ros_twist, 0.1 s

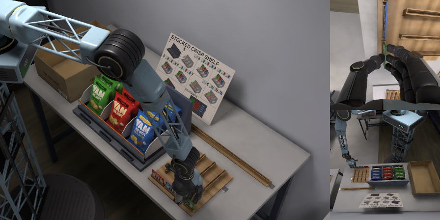R 751 -207 38, 7 7 -100, 66 75 10, 0, tips 0 -11 176, 30 11 178, 0 11 178, -30 10 178. Base. Camera 718 -1113 1472, -5 69 -72, 100 7 0

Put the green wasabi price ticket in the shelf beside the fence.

twist: {linear: {x: -0.001, y: 0.000, z: 0.121}, angular: {x: 0.00, y: 0.00, z: 0.00}}
gripper: {position: 0.000}
thumb: {thumb_x: 0.000, thumb_y: 0.000, thumb_z: 0.000}
index: {index_x: 0.000, index_y: 0.000, index_z: 0.000}
middle: {middle_x: 0.000, middle_y: 0.000, middle_z: 0.000}
ring: {ring_x: 0.000, ring_y: 0.000, ring_z: 0.000}
cmd_vel: {linear: {x: 0.000, y: 0.000}, angular: {z: 0.00}}
